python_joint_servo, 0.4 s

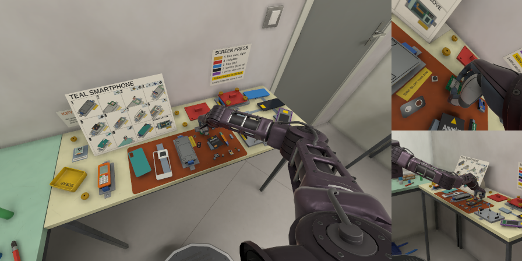R joints 54 47 -70 83 41 -50 45, 585 -233 7, 0 0 -100, 100 2 0, 10, tips 14 23 90, 15 54 91, 5 37 59, -8 34 53, -18 33 48. Torso joints 614. Base. Head -20 49. Camera 124 -29 581, 62 -23 -75, -34 -94 0
arm.servo_j([0.939, 0.814, -1.229, 1.452, 0.716, -0.880, 0.783])
arm.gripper.move(0.010)
arm.move_thumb(0.014, 0.023, 0.090)
arm.move_index(0.015, 0.054, 0.091)
arm.move_middle(0.005, 0.037, 0.059)
arm.move_ring(-0.008, 0.034, 0.053)
arm.move_little(-0.018, 0.033, 0.048)
torso.move(0.614)
base.move(0.000, 0.000, 0.000)
head.move(-0.352, 0.849)

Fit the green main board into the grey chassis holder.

arm.servo_j([0.947, 0.819, -1.225, 1.470, 0.720, -0.899, 0.789])
arm.gripper.move(0.006)
arm.move_thumb(0.014, 0.025, 0.089)
arm.move_index(0.015, 0.051, 0.090)
arm.move_middle(0.005, 0.037, 0.057)
arm.move_ring(-0.008, 0.034, 0.051)
arm.move_little(-0.018, 0.034, 0.046)
